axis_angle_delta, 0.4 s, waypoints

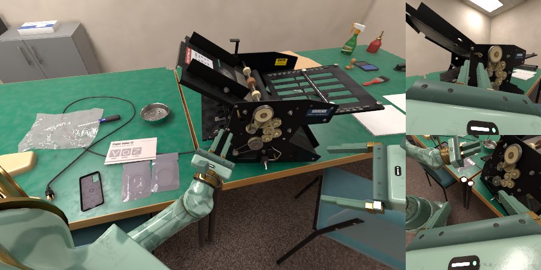R 473 -75 311, 6 79 -61, 95 15 29, 110. L 492 195 266, 94 10 33, 18 -96 -21, 18. Camera 123 43 672, 59 37 -71, 53 -85 0

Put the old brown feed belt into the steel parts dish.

right position: 0.0 0.0 0.0; rotation: 0.79 -0.49 0.36 0.1
left position: 4.1 -4.0 -1.4; rotation: -0.82 0.58 0.00 10.7
